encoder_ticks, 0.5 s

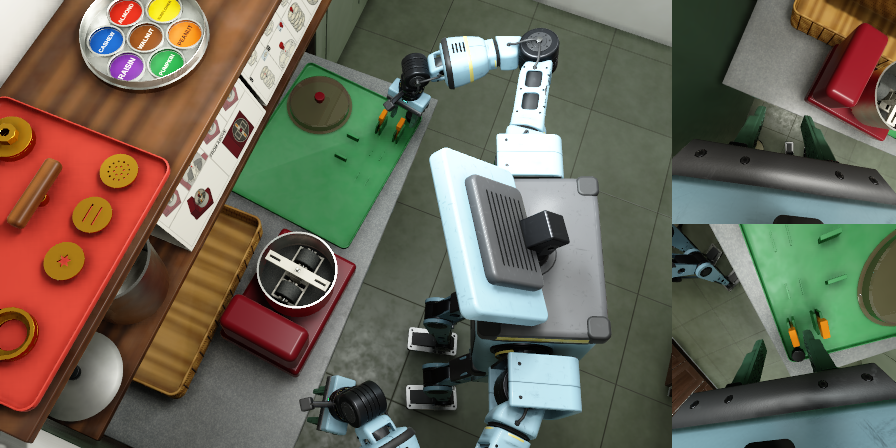R joints 92 107 -98 116 -90 72 -52, 251 -543 164, 3 8 -100, 87 -49 -1, 52. L joints 100 70 -78 128 -103 83 51, 432 301 320, 43 -5 -90, -13 -99 -1, 50. Torso joints 506. Base. Camera 417 470 1797, 0 -38 -93, -100 -7 3
3095,3262,936,3367,1018,2871,1457,52,3186,2840,1161,3500,874,2994,2623,50,506,0,0,2048

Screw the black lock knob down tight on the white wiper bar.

3066,3252,815,3201,1001,2749,1108,52,3184,2839,1160,3498,873,2993,2622,50,507,0,0,2048
